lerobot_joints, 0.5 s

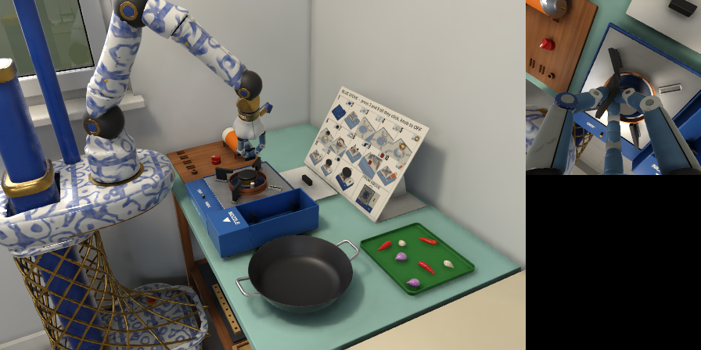R joints 40 22 13 113 19 51 52, 444 -114 164, 9 34 -94, -1 -94 -34, 3, tips 0 -15 146, 6 4 146, -5 4 146. Torso joints 525. Base. Camera 54 -1198 738, 32 81 -50, 92 -39 -5
{"j1.pos": 39.9, "j2.pos": 22.4, "j3.pos": 13.4, "j4.pos": 113.2, "j5.pos": 19.0, "j6.pos": 51.1, "j7.pos": 51.5, "grip.pos": 2, "thumb_x.pos": 0.0, "thumb_y.pos": -15.2, "thumb_z.pos": 146.3, "index_x.pos": 5.7, "index_y.pos": 3.8, "index_z.pos": 145.6, "middle_x.pos": -5.4, "middle_y.pos": 3.9, "middle_z.pos": 145.6, "t1.pos": 524.8, "forward.pos": 0.0, "left.pos": 0.0, "turn_left.pos": 0.0}

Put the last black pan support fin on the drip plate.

{"j1.pos": 39.1, "j2.pos": 32.7, "j3.pos": 2.6, "j4.pos": 98.2, "j5.pos": 23.0, "j6.pos": 58.3, "j7.pos": 80.1, "grip.pos": 0, "thumb_x.pos": 0.0, "thumb_y.pos": -2.3, "thumb_z.pos": 140.0, "index_x.pos": -8.9, "index_y.pos": -5.1, "index_z.pos": 135.8, "middle_x.pos": 8.8, "middle_y.pos": -4.5, "middle_z.pos": 136.0, "t1.pos": 524.7, "forward.pos": 0.1, "left.pos": 0.0, "turn_left.pos": 0.0}
